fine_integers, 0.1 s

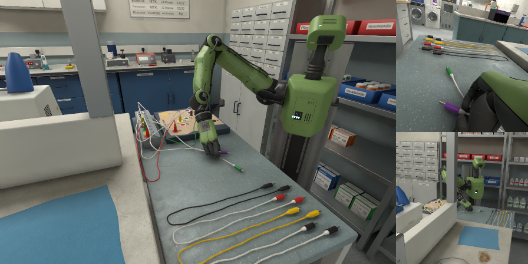R 469 -231 -4, -16 33 -93, 90 44 0, 5, tips 18 32 106, 18 61 107, 6 44 74, -10 40 66. Base. Camera 1058 35 411, -76 -47 -45, -52 85 1
46937,-23089,-433,-14866,-23901,-2846,511,1808,3246,10588,1831,6149,10744,598,4365,7429,-988,4030,6585,0,0,0

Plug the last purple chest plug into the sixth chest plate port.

46932,-23115,-470,-14879,-23897,-2840,0,1799,3636,10686,1830,5759,10838,594,4372,7446,-986,4030,6595,2,0,-1
